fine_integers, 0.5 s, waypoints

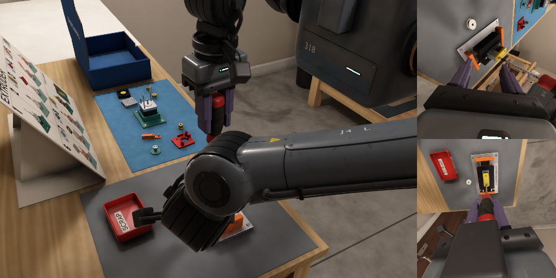R 411 65 243, 0 1 -100, -99 -10 0, 30. L 454 132 111, -39 -59 -71, -38 -59 71, 60. Base. Camera 657 525 595, -36 -71 -60, -89 45 0
41104,6521,24288,-23260,21035,74,3033,45427,13220,11131,22745,-6747,-2834,5985,0,0,0

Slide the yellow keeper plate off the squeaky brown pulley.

41191,6460,24313,-8458,30312,5,34,45408,13207,11140,22746,-6748,-2833,5984,3,4,1
